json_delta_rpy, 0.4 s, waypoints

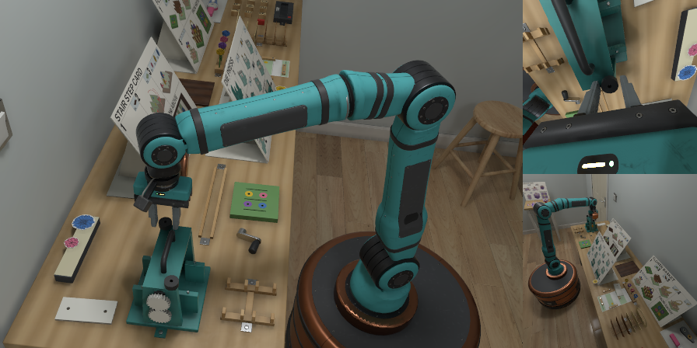R 707 -4 962, 0 0 -100, 92 -38 0, 36. Camera 801 752 1783, -28 -69 -66, -95 30 9

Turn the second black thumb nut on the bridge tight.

{"arm": {"position": {"x": -0.2, "y": -0.1, "z": -0.5}, "rotation": {"roll": 0.0, "pitch": 0.0, "yaw": 58.6}}}
